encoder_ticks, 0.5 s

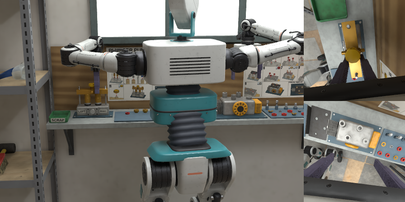R joints 13 100 7 122 -70 102 -147, 311 -401 221, 0 0 -100, 0 -100 0, 128. L joints 92 50 -86 79 -89 96 -68, 533 339 135, 0 0 -100, 99 -13 0, 34. Torso joints 327. Base. Camera -1679 457 631, 95 -18 -25, -19 -98 -1
2198,3188,2130,3433,1247,3206,378,128,3100,2622,1069,2952,1032,3139,1270,34,327,0,0,2048

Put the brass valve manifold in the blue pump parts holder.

2204,3184,2126,3434,1245,3209,378,128,3156,2609,1093,2940,1053,3212,1277,0,328,0,0,2048
